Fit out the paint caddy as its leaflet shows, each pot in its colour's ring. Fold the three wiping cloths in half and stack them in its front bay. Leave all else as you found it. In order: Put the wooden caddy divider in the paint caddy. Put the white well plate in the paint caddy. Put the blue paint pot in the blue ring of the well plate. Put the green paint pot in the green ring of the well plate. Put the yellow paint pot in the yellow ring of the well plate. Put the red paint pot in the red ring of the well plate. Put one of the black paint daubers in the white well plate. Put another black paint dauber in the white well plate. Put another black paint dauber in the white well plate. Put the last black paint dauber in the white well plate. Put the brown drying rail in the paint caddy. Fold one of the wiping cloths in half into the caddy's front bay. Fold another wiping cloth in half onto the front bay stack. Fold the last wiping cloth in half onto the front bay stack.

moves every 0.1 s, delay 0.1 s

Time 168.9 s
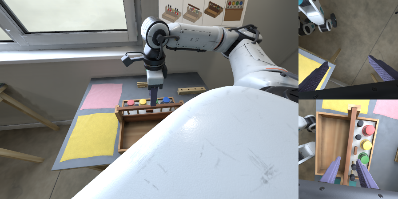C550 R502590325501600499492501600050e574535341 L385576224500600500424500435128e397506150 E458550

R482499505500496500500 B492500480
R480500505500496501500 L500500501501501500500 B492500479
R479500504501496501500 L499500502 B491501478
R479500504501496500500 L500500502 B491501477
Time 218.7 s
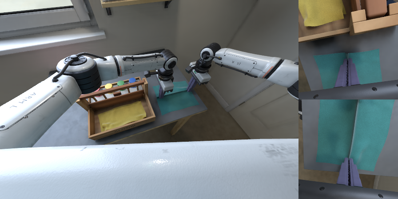C558 R565631349500600500474500596002e608548289 L519631337500600500473500596002e454550301 E498558

R500481500500500499500 L500481500
R500479501 L500478500
R500477500 L500478500
R500477500 L500477500
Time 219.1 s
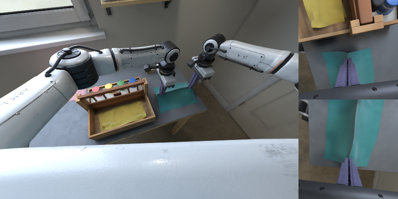C558 R565621349500600500473500596002e609544289 L519621337500600500473500596002e452545302 E498558

R500477499 L500477499
R500477499 L500477499e499486502
R500477499 L500477499e501485502
R501477499 L500477499e502486502
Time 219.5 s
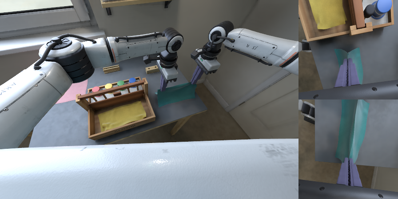C558 R565611349500600500474500596002e610540289 L519611336500600500473500596002e451539303 E498558

R501477498 L501477498
R501477498 L501477498
R501477498 L501477498
R501479498 L500479497499500501500
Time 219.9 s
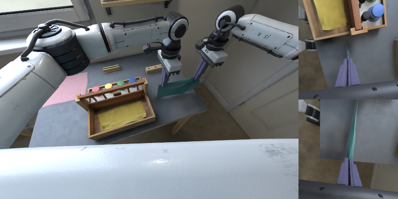C558 R565600348500600500473500596002e611536288 L519600336500600500473500596002e451534303 E498558

R501481498 L501481498
R500483498 L501484498
R500486498 L500486498
R500488499 L500488498
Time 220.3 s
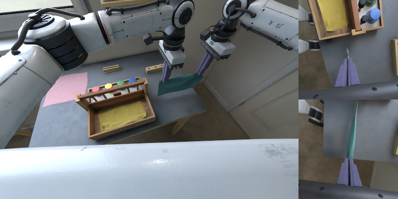C558 R565593347500600500473500596002e611533288 L519593335500600500473500596002e452530303 E498558

R501490499 L500490499
R501495499 L500494500
hold
hold
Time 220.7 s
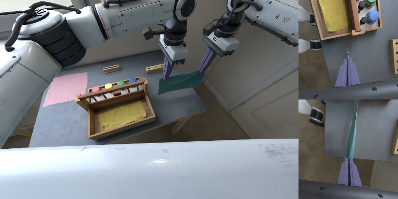C558 R566590347500600500473500596002e611532288 L519590334500600499473500596002e452529303 E498558

hold
hold
hold
hold
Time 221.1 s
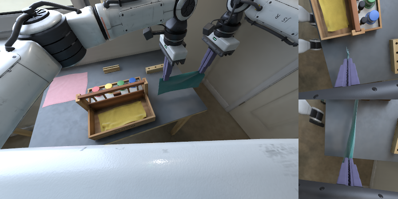C558 R566590347500600500474500596002e611532288 L519590334500600499473500596002e452529303 E498558

hold
hold
R495498498 L496498498501501500500
R490496495501501501500 L491497497502501500500
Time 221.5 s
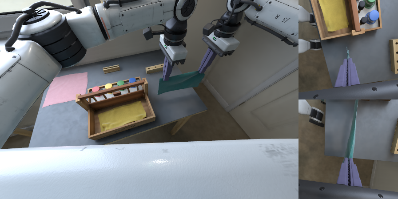C558 R565590347500600500474500596002e611532288 L519590334499600500473500596002e451528303 E498558

R486494492502502501500 L486495496502502500500
R483494490502503501500 L482494494502503500500e476492501
R479494488503503501500 L477493493503503501500e471492500
R475494486504504501500 L474494491503504501500
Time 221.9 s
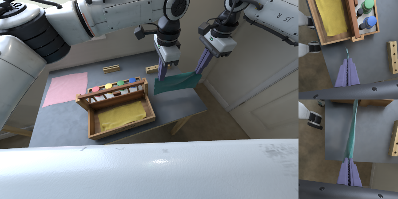C558 R557587342499600504477496597002e611532288 L511587332499600505477495597002e440526303 E498558

R474496484504504501500 L473497491503505501500
R474498483503504501500e496494503 L472499491503505501500
R474500483503505501500e495495504 L473500491503505501500
R474500483503505501500 L473500491504505501500
